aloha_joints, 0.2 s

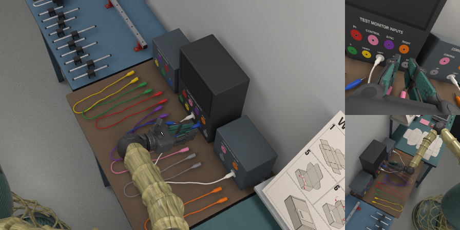R joints 97 38 57 121 3 78 115, 793 -102 78, 95 -2 -31, -2 -100 0, 22. Torso joints 615. Camera 367 -743 1333, 27 48 -83, 87 -49 0
[1.688, 0.663, 1.003, 2.120, 0.060, 1.368, 2.002, 0.20, 0.615]

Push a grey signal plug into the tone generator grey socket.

[1.686, 0.761, 0.959, 2.167, -0.012, 1.338, 2.011, 0.20, 0.615]
